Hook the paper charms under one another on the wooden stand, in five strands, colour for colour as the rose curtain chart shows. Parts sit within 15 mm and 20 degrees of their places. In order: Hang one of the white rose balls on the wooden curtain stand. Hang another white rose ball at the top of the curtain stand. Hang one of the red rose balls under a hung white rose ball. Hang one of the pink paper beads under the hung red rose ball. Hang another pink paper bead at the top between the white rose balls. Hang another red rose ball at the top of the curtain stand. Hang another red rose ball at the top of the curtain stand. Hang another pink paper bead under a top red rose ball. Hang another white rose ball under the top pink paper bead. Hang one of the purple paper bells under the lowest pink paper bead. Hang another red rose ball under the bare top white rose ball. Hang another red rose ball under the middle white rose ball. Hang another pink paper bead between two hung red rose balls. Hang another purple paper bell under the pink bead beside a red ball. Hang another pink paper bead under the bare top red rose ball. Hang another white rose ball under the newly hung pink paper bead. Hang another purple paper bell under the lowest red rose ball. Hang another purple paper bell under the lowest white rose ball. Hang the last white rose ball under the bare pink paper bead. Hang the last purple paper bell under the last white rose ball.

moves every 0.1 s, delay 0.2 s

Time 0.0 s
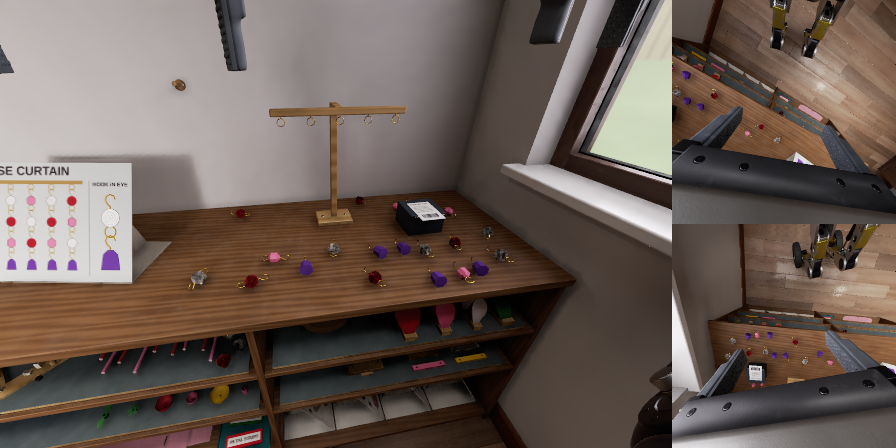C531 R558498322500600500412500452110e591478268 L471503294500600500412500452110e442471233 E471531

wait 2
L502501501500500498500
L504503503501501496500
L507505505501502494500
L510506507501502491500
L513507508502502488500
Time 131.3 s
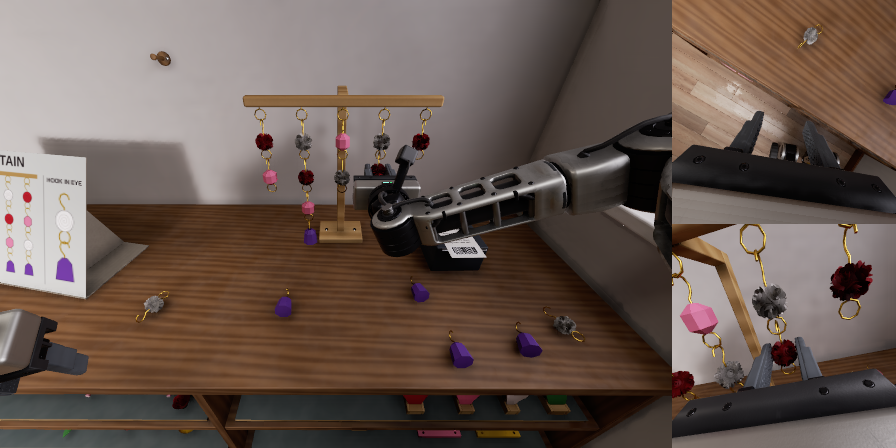C535 R524559379500500600600500500031e588529313 L417584286489594533594500533056e375547216 E481535

hold
hold
R500500500
hold
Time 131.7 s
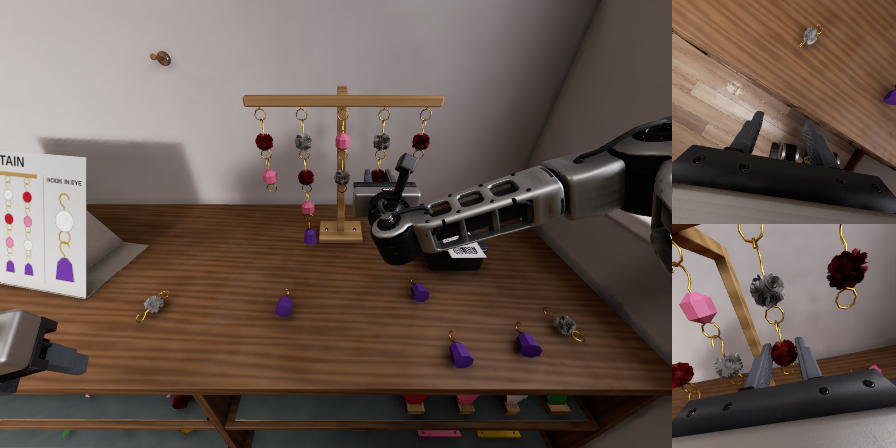C535 R524561378500500600600500500031e588530313 L417584286489594533594500533056e375547216 E481535

hold
R500500500500500500525
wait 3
R500500493
R500500480
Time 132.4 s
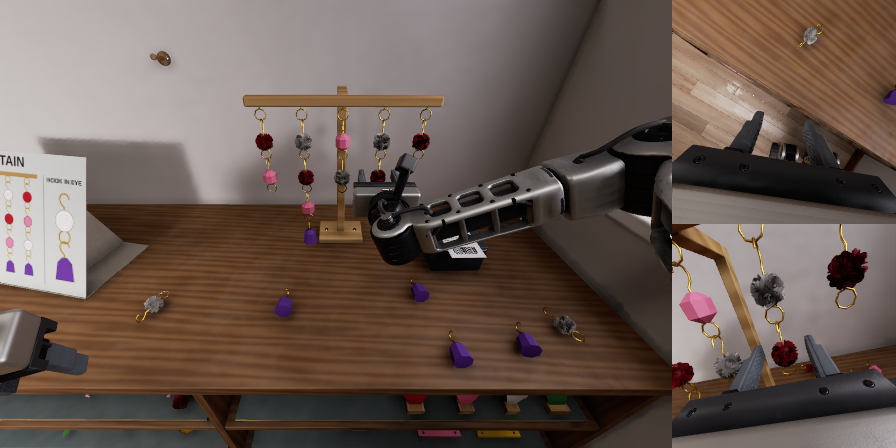C535 R523561378500500600600500500056e588530313 L417584286489594533594500533056e375547216 E481535

R500502467497499500500
R501505458493498500500e508498495
R503510458485496500500e516494490
R504518462473493498500e527492482
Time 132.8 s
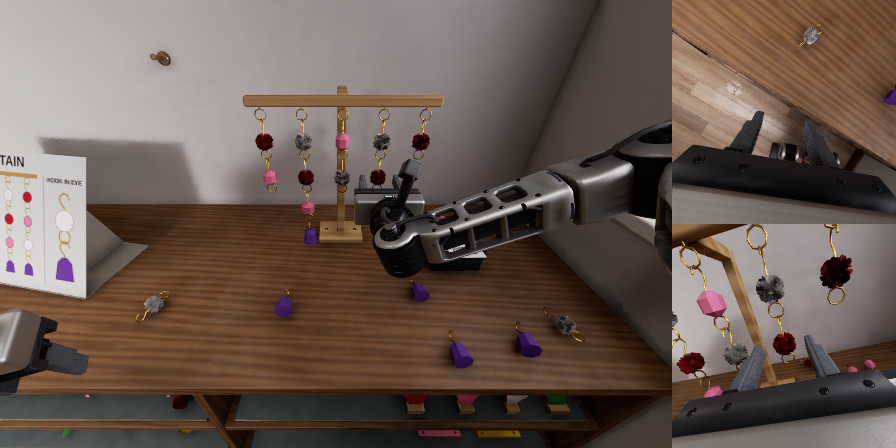C535 R524562367499503600600500501056e590530311 L417584286489594533594500533056e375547216 E481535

R505524465466491497500e531490477
R506525464464490496500e528490475
R506524462464490495500e523491477
R506524461464490494500
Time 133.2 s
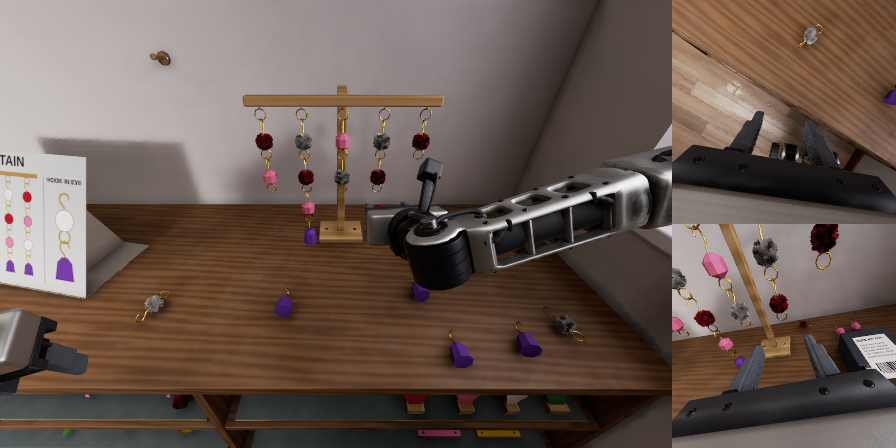C535 R525569352491537592599499510056e599527305 L417584286489594533594500533056e375547216 E481535

R506522463466491493500
R506519466469491492500
R505514472475493493500
R505509480483495495500
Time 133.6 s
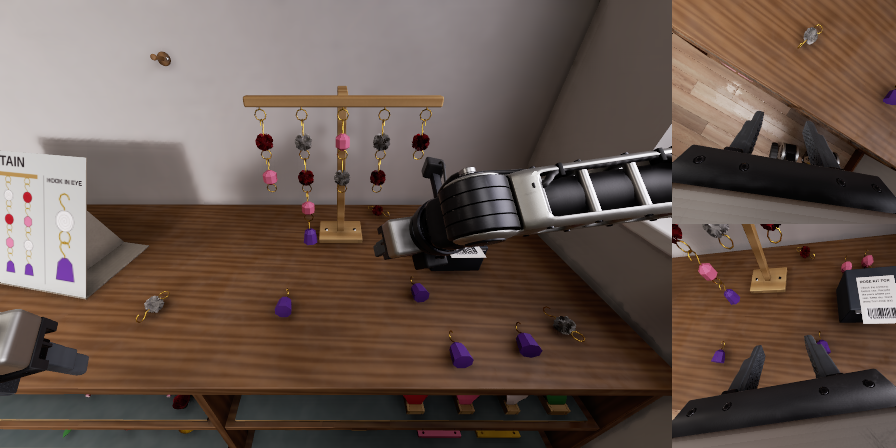C535 R528579336485580558597500525056e607524297 L417584286489594533594500533056e375547216 E481535

R503506489490497496500
R501503496
R500501499
hold
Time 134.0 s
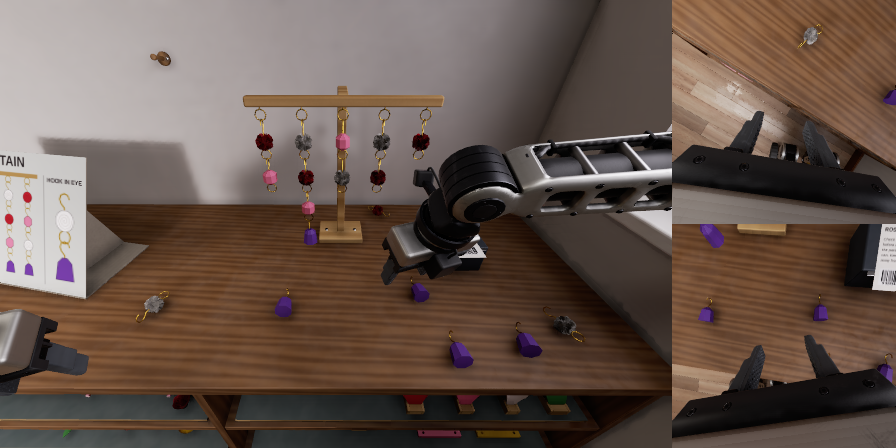C535 R530584326488594532594500534056e607523297 L417584286489594533594500533056e375547216 E481535

hold
B500500502
B500500508
B500500515
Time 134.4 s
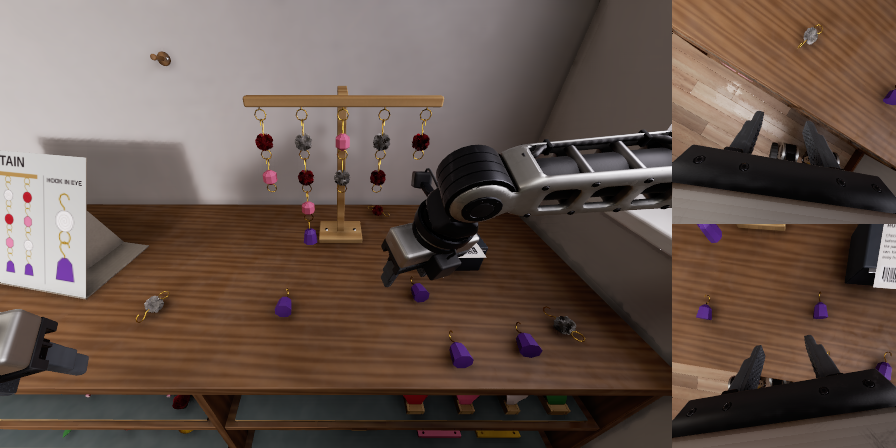C535 R530584326489594532594500534056e607523297 L417584286489594533594500533056e375547216 E481535

B500500523
B500500532
R499500500 L499500499 B500500540
B500500546
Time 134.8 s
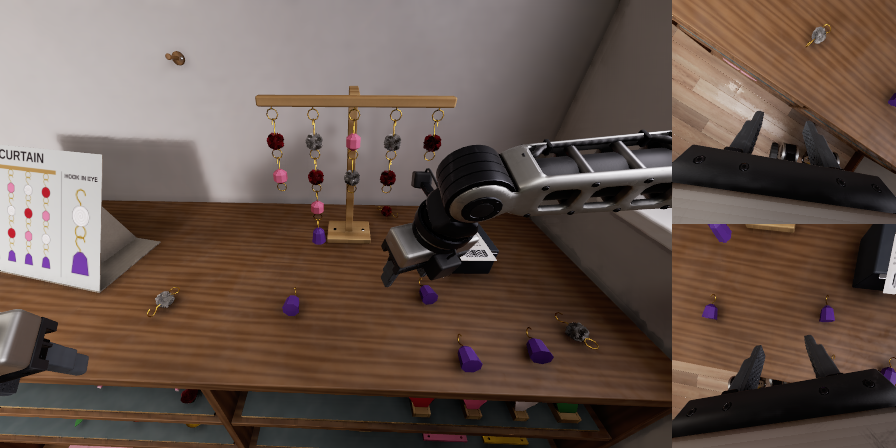C535 R530584326489594532594500534056e607523297 L417584286489594533594500533056e375547216 E481535

B500500552
B500500558
B500500564
L500500500500499500500 B500500569
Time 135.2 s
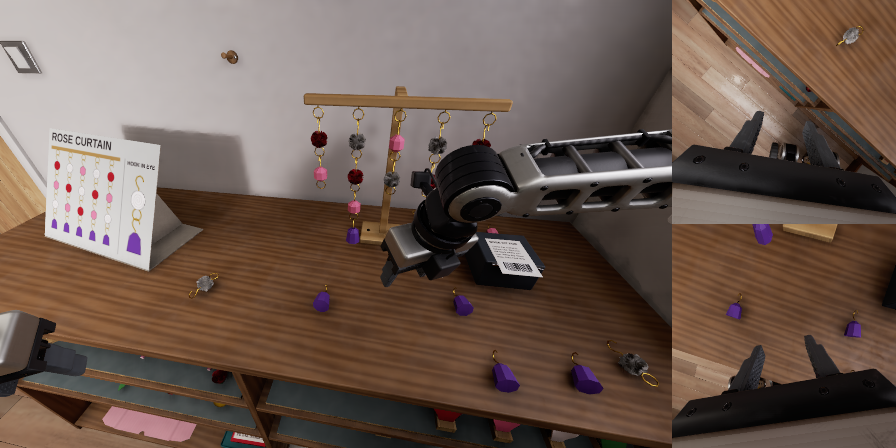C535 R530584326489594532594500534056e607523297 L417584286489594533594500533056e375547216 E481535

R499499500 B500500572
B500500575
L499500500 B500500578
B500500580
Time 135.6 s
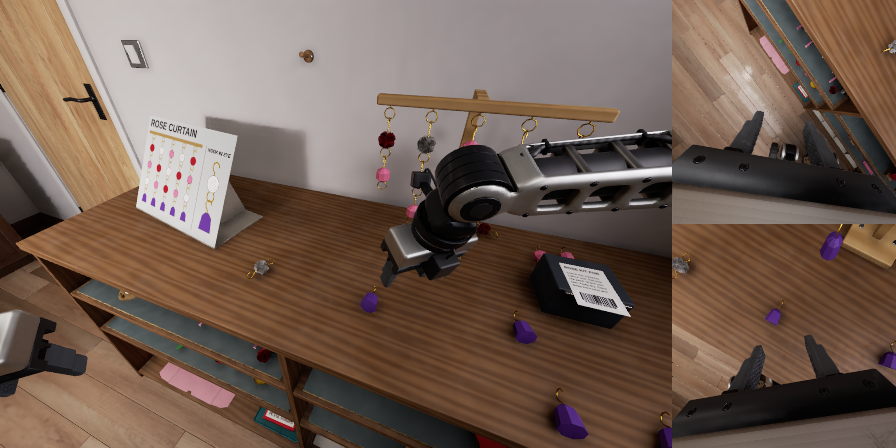C535 R530584326489594532594500534056e604523301 L417584286489594533594500534056e375547212 E481535

B500500581
B500500581
B500500579
B500500577
